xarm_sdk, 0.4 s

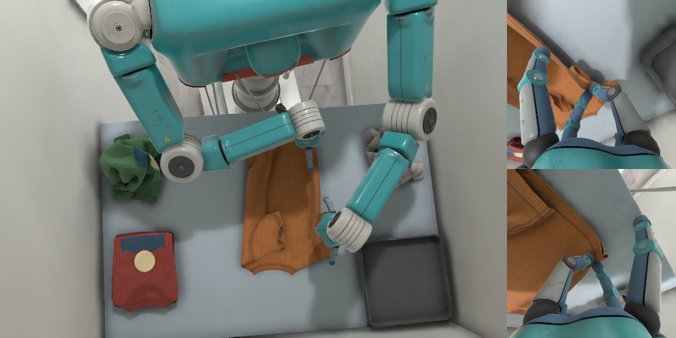R 266 83 839, 2 15 -99, 15 98 15, 0, tips 0 -4 123, 76 0 122, 0 9 124, -85 0 118. L 513 72 881, 1 -1 -100, 15 99 -1, 0, tips 0 5 123, 75 0 122, 0 -7 123, -82 0 120. Base. Camera 456 -111 1932, -13 3 -99, 22 98 0
right.set_servo_cartesian([266.0, 82.8, 839.1, 171.3, -0.1, 171.2])
right.set_gripper_position(0)
right.move_thumb(0.0, -4.4, 122.9)
right.move_index(75.6, 0.0, 122.2)
right.move_middle(0.0, 8.7, 123.8)
right.move_ring(-85.0, 0.0, 117.5)
left.set_servo_cartesian([512.9, 72.2, 880.8, -179.5, 0.6, 171.1])
left.set_gripper_position(0)
left.move_thumb(0.0, 5.5, 123.3)
left.move_index(75.0, 0.0, 121.9)
left.move_middle(0.0, -7.3, 123.2)
left.move_ring(-81.8, 0.0, 119.5)
base.move(0.0, 0.0, 0.0)

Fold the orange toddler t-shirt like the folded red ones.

right.set_servo_cartesian([264.8, 72.0, 842.4, 164.8, -0.1, 171.2])
right.move_thumb(0.0, 27.3, 92.5)
right.move_index(75.5, 0.0, 122.2)
right.move_middle(0.0, -34.8, 74.1)
right.move_ring(-85.0, 0.0, 117.7)
left.set_servo_cartesian([507.2, 34.8, 894.9, -177.9, 1.8, 171.1])
left.move_thumb(0.0, -27.7, 91.8)
left.move_index(74.8, 0.0, 121.9)
left.move_middle(0.0, 33.7, 76.3)
left.move_ring(-85.0, 0.0, 117.2)
